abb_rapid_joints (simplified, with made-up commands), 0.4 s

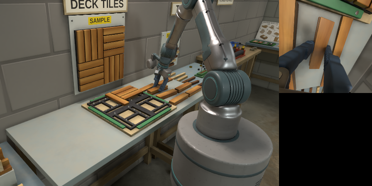R joints 33 40 107 20 21 44, 542 -297 31, 26 -2 -97, 96 -9 26, 34. Torso joints 196. Base. Camera -194 740 582, 58 -69 -43, -75 -66 5
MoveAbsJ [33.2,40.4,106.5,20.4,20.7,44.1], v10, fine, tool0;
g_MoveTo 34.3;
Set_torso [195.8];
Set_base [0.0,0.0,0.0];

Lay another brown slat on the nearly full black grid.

MoveAbsJ [32.8,39.3,106.8,18.4,21.2,46.3], v20, fine, tool0;
g_MoveTo 28.2;
Set_base [0.2,0.0,0.0];
